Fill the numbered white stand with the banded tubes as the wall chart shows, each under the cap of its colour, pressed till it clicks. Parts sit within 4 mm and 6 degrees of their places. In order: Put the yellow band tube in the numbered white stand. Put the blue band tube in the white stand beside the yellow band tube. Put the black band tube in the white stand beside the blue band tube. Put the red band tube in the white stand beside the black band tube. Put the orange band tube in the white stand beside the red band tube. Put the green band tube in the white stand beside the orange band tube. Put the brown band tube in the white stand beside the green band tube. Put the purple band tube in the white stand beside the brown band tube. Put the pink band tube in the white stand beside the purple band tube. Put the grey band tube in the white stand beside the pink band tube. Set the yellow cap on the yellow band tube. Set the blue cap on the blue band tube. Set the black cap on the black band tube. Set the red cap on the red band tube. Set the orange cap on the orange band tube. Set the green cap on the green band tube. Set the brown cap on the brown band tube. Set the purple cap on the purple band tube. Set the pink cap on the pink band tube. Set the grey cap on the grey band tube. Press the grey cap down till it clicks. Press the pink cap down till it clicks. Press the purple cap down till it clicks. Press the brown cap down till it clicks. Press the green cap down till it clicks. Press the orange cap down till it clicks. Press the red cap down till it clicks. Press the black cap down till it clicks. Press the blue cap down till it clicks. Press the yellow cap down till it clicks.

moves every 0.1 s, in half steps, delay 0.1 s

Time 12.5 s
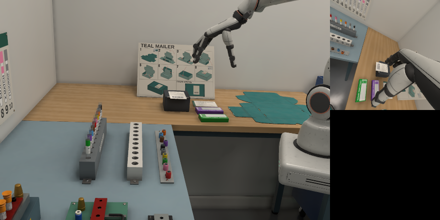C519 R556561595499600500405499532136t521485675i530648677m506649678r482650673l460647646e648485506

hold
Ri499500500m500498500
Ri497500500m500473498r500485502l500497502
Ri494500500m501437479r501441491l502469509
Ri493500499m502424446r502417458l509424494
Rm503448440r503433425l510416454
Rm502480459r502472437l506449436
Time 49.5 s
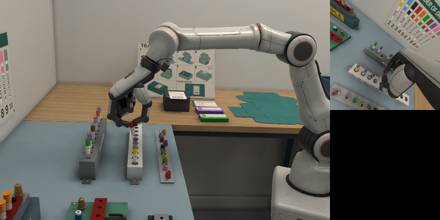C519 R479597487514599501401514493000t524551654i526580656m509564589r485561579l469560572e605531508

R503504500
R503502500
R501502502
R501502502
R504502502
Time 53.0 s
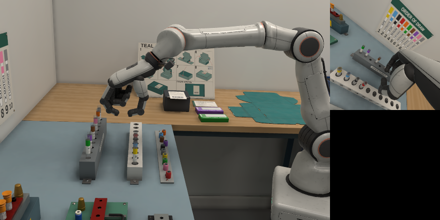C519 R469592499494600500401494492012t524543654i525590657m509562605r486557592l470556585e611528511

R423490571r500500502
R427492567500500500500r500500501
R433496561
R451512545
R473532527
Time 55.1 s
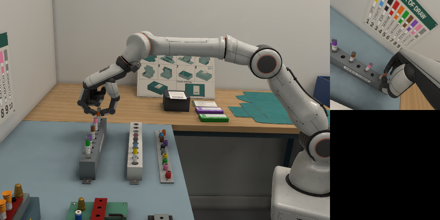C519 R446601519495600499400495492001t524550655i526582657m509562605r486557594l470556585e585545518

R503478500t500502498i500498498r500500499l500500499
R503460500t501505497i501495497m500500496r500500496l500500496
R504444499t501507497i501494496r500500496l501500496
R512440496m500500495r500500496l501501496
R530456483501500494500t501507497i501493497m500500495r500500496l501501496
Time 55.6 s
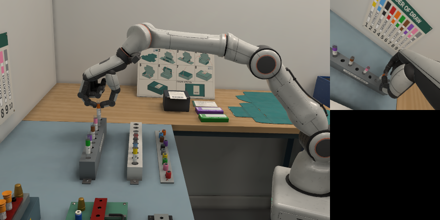C519 R446592518495600499400495492000t525551654i526580656m509562601r486557590l470556581e585545518

R549478469501500492500r500500496
R565498453501500487500m500500496r500501496l500501497
R573506445501500484500m500500496r500501496l500501497
R573514440502500482500
R568520444502500482500t500506498m500500496r499501497l500501497
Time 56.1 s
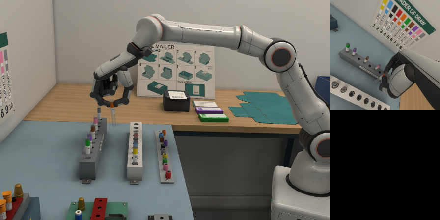C519 R462589507504600500400504493000t525551654i526579656m509562594r486558583l470558576e593538514

R561522451501500487500
R556522462501500492500m500501497r499502498l500501498
R548518471501500494500
R538518478499500496500
R522510489m500501499r500502499
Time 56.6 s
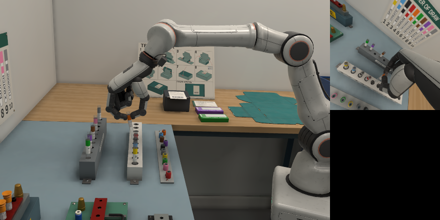C519 R477595496512599501401512493000t524551654i526579656m509563590r486559580l469559573e603532510

hold
hold
hold
hold
hold
hold
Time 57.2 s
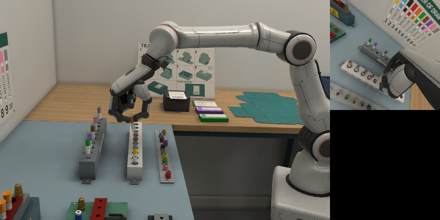C519 R478596495513599501401513493000t524551654i526579656m509564589r486561580l469559573e605531510

R503500500
R503504500
R503508500
R503506500
R503502500
R501502502
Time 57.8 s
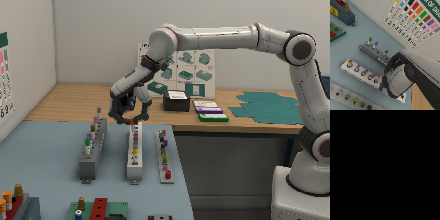C519 R478598495513599501401513493000t524551654i526579656m509564589r486561580l469559573e605531510

R501502502
R501502502
R504502502
R507504503500500503500
R510502503500500507500
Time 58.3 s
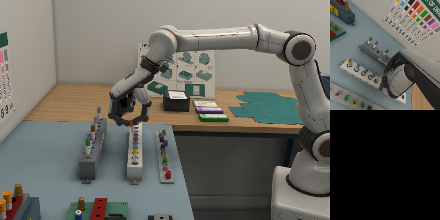C519 R478599495513599501401513493000t524551654i526579656m509564589r486561580l469559573e605531510

R514500502499500513500
R516502501497500517500
R517504503497500517500
R515504504497500517500
R514506502498500514500
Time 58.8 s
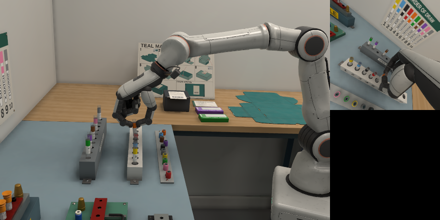C519 R480601496501600500400501493000t524551654i526579656m509564589r486561580l469559573e614527511

R511506502498500511500
R510508503499500508500
R507508503
R504510502
R503510500
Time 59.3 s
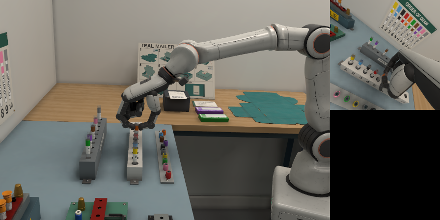C519 R482603496493600498400493493000t524551654i526579656m509564589r486561580l469559573e621525511

R503510500
R503508500t501504499i501496498
R503508500t500501500i500499500
R501506502t500499500i500501500
Rt500499500i500501500
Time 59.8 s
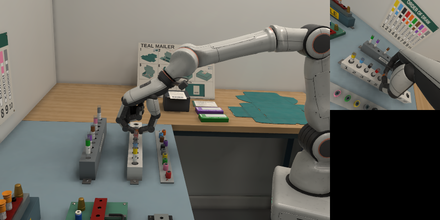C519 R482606496493600499400493493001t524550655i526580657m509564589r486561580l469559573e620525511

Rt500498499i500502499
R503498500t500497499i500502499
Rt500493500i499508500m500499505r500499502l500499502
R503496500t500495500m500499508r500495505l501496504
R504478502t500498501m500499508r500497508l501497507
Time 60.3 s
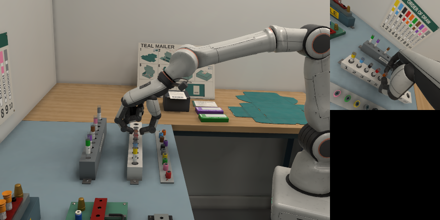C519 R482607496493600499400493493010t524544654i526587656m509563592r486560581l469558574e620525511

R501456502m499500508r500499505l501499504
R495438496m499499508r500500503l501500503
R487434485r500500503l501500502
R466450460m500500503l500500502
R448474439502500499500r500500503l500500503
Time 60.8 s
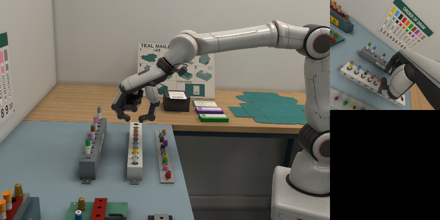C519 R479594493493600498400493493011t524544655i525590657m508561604r486557589l470556581e620525511

R438492424m500500501r500500503
R434492419r500500503l501500503
R433490420500498500500
R434488422
R436492425
